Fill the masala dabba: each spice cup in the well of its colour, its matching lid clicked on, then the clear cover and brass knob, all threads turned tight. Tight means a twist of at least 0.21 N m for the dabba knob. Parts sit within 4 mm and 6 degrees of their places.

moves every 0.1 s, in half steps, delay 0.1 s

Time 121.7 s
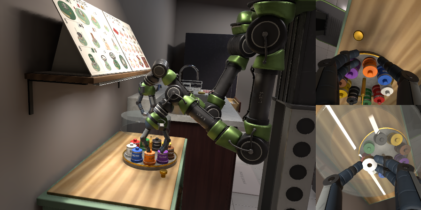C510 R491564549500600500584500446021t500482644i512519646m488519646e571561557 L504587491501600501401501484038t500528645i512473646m488473647e591568457

R539550390 L527500467
R532552413
R522554443 L508500493
R513556471
R507550489
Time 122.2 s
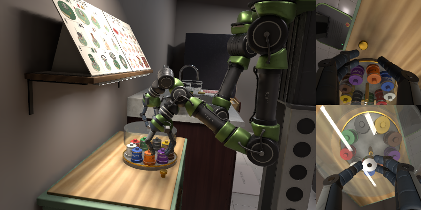C510 R496575532500600500584500446021t500482644i512519646m488519646e578563554 L508587487501600501401501484038t500528645i512473646m488473647e595568455

hold
hold
R503502501
R503498501
hold
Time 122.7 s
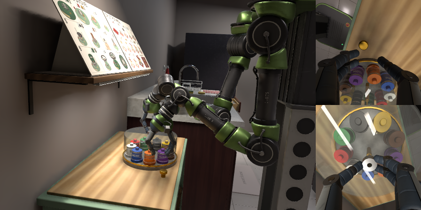C510 R496579532501600500584500446021t500482644i512519646m488519646e580563555 L508587487501600500401501484038t500528645i512473646m488473647e595568455

hold
hold
hold
R502496503 L503500501
hold
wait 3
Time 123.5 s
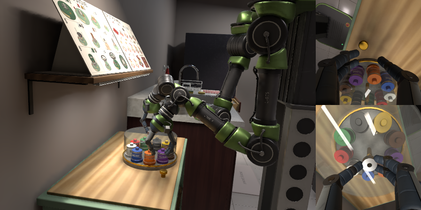C510 R496579532501600500584500446021t500482644i512519646m488519646e580563555 L508588487501600500401501484038t500528645i512473646m488473647e595568455

R503498501497500499500
R503502501
R503504501496500498500
R503508501i500483493
R503510501
R503514501
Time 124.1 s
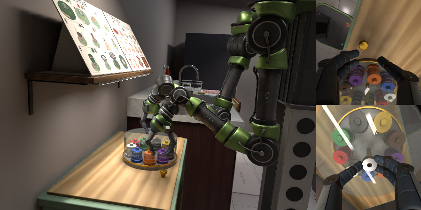C510 R496581532502600498584498446021t500482644i512519646m488519646e581564556 L508588487501600500401501484038t500528645i512473646m488473647e595568455

R503516501
R502518499
R502518499
R502518499
R503516501
